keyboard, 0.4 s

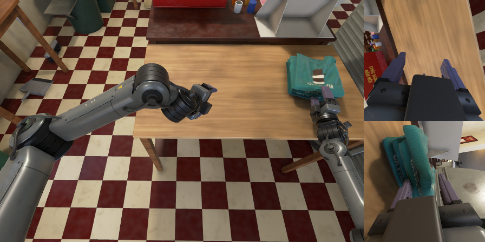R 600 610 457, 23 9 97, 2 -100 9, 60. L 83 494 344, 44 71 55, -44 70 -56, 79. Base. Head 5 62. Camera 1471, 0 88 47, 100 0 0

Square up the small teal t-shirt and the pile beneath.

R> d2 w7
